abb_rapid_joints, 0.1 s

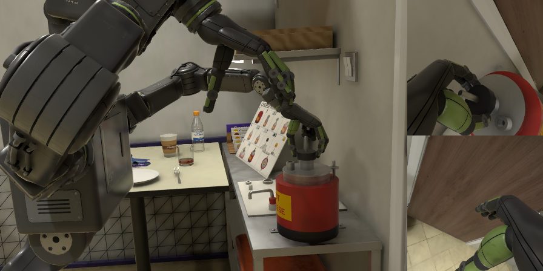R joints 128 55 -75 116 -83 103 -118, 379 -209 424, 0 0 -100, 100 0 0, 96, tips 15 -12 123, 21 106 124, 4 106 125, -13 107 122, -28 104 102. L joints 117 55 -114 99 86 -54 32, 553 258 225, 0 -1 -100, -97 24 0, 43, tips 17 -18 124, 23 -77 125, 6 -75 125, -10 -41 57, -22 -41 52. Torso joints 340. Base. Camera 355 -837 501, -7 98 -19, 100 6 -6
T_ROB_R: MoveAbsJ [127.5,54.7,-75.4,115.8,-83.0,103.4,-117.9], vmax, fine, tool0;
T_ROB_R: g_MoveTo 96.0;
T_ROB_R: Set_thumb [15.0,-12.0,123.1];
T_ROB_R: Set_index [21.1,105.6,124.2];
T_ROB_R: Set_middle [4.0,106.3,125.3];
T_ROB_R: Set_ring [-12.5,106.7,121.6];
T_ROB_R: Set_little [-28.1,104.4,102.2];
T_ROB_L: MoveAbsJ [117.3,55.5,-113.6,98.7,86.5,-54.3,32.1], vmax, fine, tool0;
T_ROB_L: g_MoveTo 43.1;
T_ROB_L: Set_thumb [17.2,-17.5,124.3];
T_ROB_L: Set_index [23.2,-76.5,125.2];
T_ROB_L: Set_middle [5.8,-74.6,124.9];
T_ROB_L: Set_ring [-10.1,-41.1,56.9];
T_ROB_L: Set_little [-21.8,-41.0,51.7];
Set_torso [340.1];
Set_base [0.0,0.0,0.0];

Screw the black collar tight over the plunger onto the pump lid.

T_ROB_R: MoveAbsJ [127.6,54.7,-75.3,115.8,-82.9,103.5,-118.0], vmax, fine, tool0;
T_ROB_L: MoveAbsJ [115.5,56.4,-111.8,95.8,94.9,-51.9,15.5], vmax, fine, tool0;
T_ROB_L: g_MoveTo 28.1;
T_ROB_L: Set_thumb [17.0,-46.1,116.7];
T_ROB_L: Set_index [22.4,-61.1,122.2];
T_ROB_L: Set_middle [6.3,-61.1,121.0];
T_ROB_L: Set_ring [-10.1,-42.4,55.9];
T_ROB_L: Set_little [-21.5,-41.3,50.9];
Set_base [-0.1,-0.1,0.0];
